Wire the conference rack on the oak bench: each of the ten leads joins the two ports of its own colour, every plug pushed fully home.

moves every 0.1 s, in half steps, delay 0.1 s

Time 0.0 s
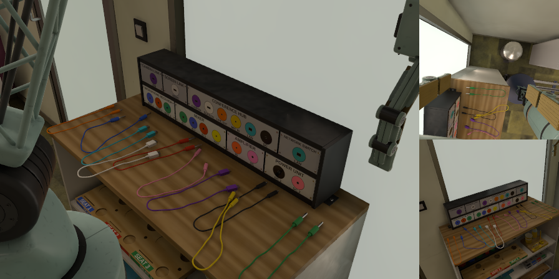C533 R580592386500600500427500432176e479446375

hold
B500505500
B500517500
B500532500
B500542500
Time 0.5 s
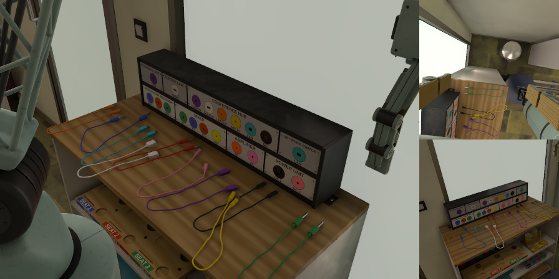C533 R576592383499600499427499432176e477446373

B500546501
B500542501
B500531500
B500515500
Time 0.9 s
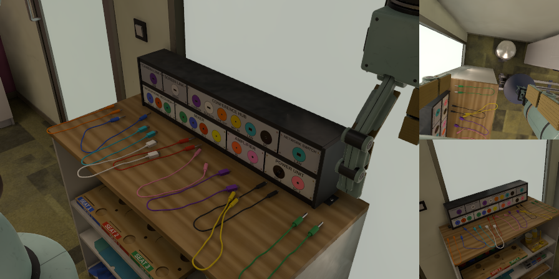C533 R562592370500600500427500431176e463446360

hold
hold
hold
hold
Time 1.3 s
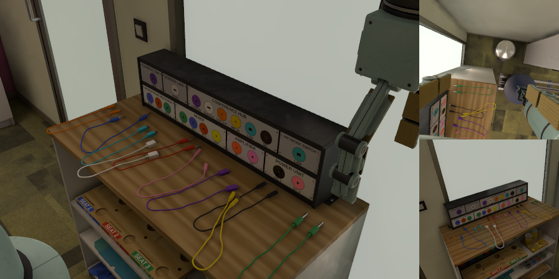C533 R561592369500600500427500431176e460446358

hold
hold
R500504500
R500512500e500512500
R500524500e498524500
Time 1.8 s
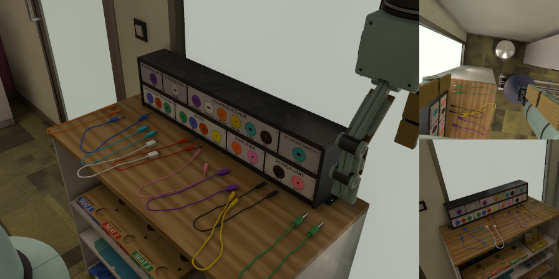C533 R561592369500600500427500431176e461446358

R500534500e498536500
R500540500e500540500
R500550500e504542500
R500548500e504542500
